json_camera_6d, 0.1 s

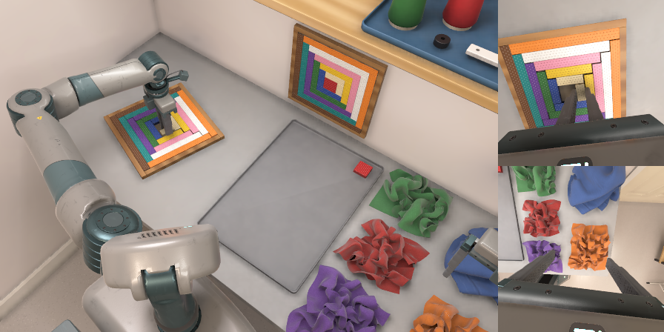R 458 252 912, 1 59 81, 72 56 -41, 128. L -266 -122 1494, 1 59 81, 56 67 -49, 21. Camera 1172, -1 -59 -81
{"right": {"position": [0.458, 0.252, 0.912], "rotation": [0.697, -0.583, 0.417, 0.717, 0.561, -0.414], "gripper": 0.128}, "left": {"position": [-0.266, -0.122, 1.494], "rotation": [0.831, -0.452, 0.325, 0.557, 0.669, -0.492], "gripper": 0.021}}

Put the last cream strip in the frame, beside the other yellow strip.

{"right": {"position": [0.458, 0.252, 0.912], "rotation": [0.697, -0.583, 0.417, 0.717, 0.562, -0.412], "gripper": 0.128}, "left": {"position": [-0.266, -0.119, 1.497], "rotation": [0.831, -0.453, 0.323, 0.557, 0.670, -0.492], "gripper": 0.000}}
